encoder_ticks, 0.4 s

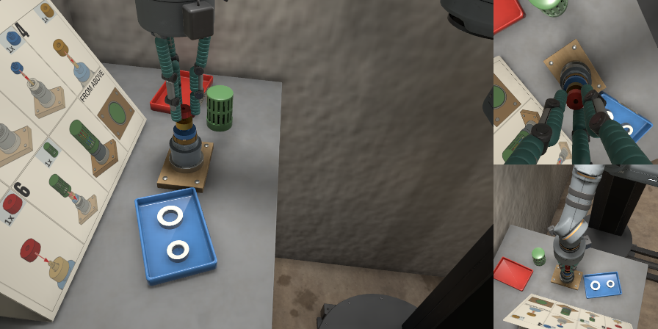R joints 26 -19 39 109 -10 38 -116, 560 -118 137, 0 0 -100, -99 -16 0, 23. Torso joints 851. Base. Camera 438 353 485, 2 -71 -70, -99 -9 7
2348,1834,2489,3285,1935,2477,724,23,851,0,0,2048

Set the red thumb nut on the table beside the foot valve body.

2398,1766,2492,3269,1934,2491,299,13,851,0,0,2048
